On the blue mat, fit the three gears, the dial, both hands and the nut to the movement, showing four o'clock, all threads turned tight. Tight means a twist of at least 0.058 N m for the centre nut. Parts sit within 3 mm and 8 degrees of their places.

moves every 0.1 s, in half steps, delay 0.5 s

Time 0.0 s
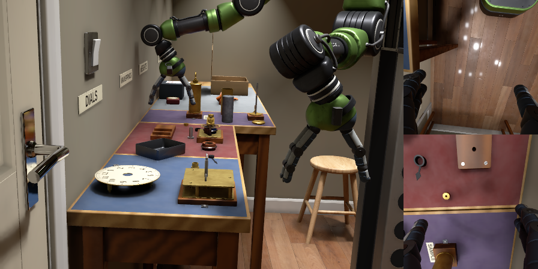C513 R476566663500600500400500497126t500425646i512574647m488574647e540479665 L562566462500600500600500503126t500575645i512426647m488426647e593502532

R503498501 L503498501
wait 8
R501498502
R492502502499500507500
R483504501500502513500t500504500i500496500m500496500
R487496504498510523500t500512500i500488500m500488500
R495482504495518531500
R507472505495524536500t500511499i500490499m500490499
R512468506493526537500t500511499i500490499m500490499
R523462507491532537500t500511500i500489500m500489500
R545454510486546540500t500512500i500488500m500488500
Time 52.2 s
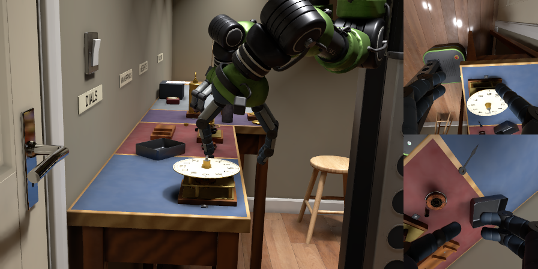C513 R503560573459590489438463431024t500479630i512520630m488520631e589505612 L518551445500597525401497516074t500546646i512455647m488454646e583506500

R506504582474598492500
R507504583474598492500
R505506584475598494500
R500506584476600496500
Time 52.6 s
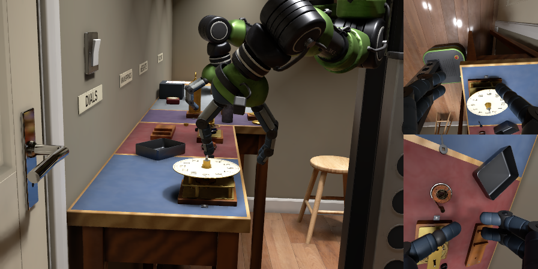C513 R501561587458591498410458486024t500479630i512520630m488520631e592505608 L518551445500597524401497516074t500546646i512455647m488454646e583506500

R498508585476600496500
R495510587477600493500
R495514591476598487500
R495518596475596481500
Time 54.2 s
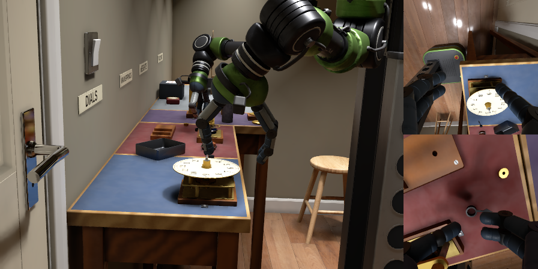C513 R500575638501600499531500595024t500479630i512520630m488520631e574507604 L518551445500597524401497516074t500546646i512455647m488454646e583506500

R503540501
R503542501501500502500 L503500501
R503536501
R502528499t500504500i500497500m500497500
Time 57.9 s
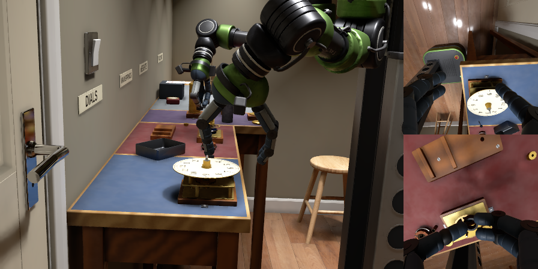C513 R502559607500600502532499595008t500487629i512512630m488513631e590505599 L519552445501597524401497516074t500546646i512455647m488454646e583506500

R507478333
R508482332
R508486330
R508490330
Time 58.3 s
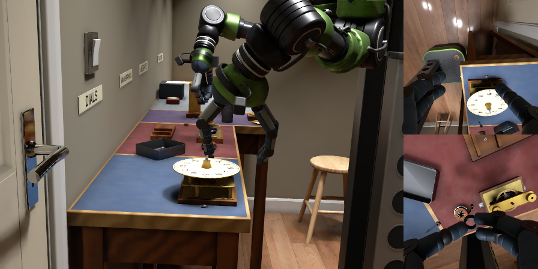C513 R503552578500600502532499595008t500487629i512512630m488513631e594505606 L519552445501597524401497516074t500546646i512455647m488454646e583506500

R508496330496502500500
R508502330
R508508330
R508518332
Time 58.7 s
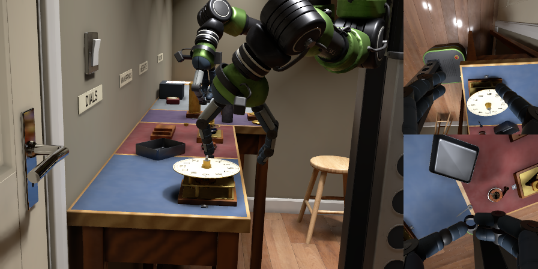C513 R504549549500600502532498595008t500487629i512512630m488513631e583506609 L518552445501597524401497516074t500546646i512455647m488454646e583506500

R509528334
R509546347498502501500
R509562365
R506572406
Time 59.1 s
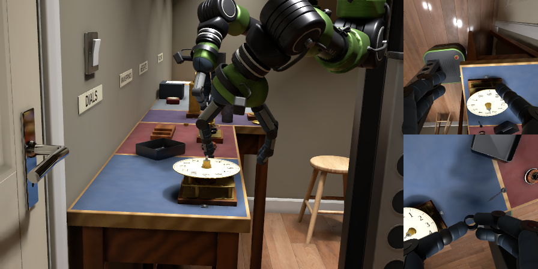C513 R505549520500600501533499594008t500487629i512512630m488513631e569506598 L518552445501597524401497516074t500546646i512455647m488454646e583506500

R504570447
R502548481
hold
hold
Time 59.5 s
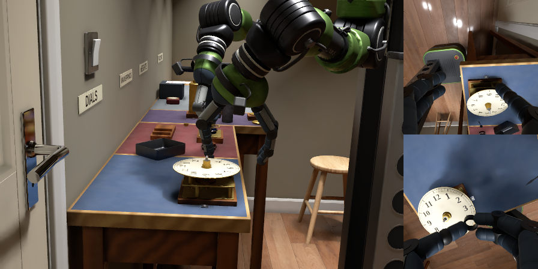C513 R506554495500600501534499594008t500487629i512512630m488513631e560503581 L518552445501597524401497516074t500546646i512455647m488454646e583506500

R501500502
hold
hold
R499498503496500497500
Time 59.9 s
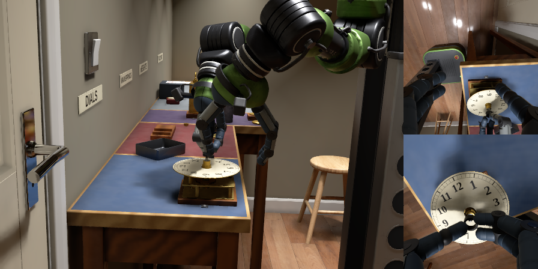C513 R507565485500600501534499594008t500487629i512512630m488513631e558501575 L518552445501597525401497516074t500546646i512455647m488454646e583506500

R499498503493500495500
R500502504
R502506504
R502510504
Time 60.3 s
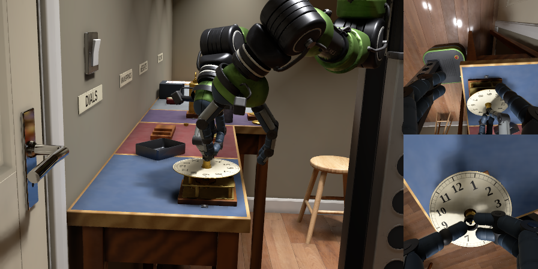C513 R507565485500600500534500594008t500487629i512512630m488513631e558501575 L518552445500597525401497516074t500546646i512455647m488454646e583506500

R501510502
R501510502
R503510501
R503510501
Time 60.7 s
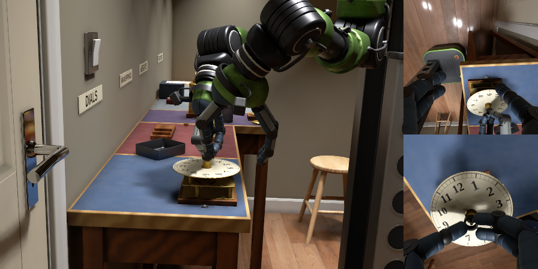C513 R506566485502600497534502594008t500487629i512512630m488513631e557501576 L518552445500597525401497516074t500546646i512455647m488454646e583506500

R503508501
hold
R502504504
hold
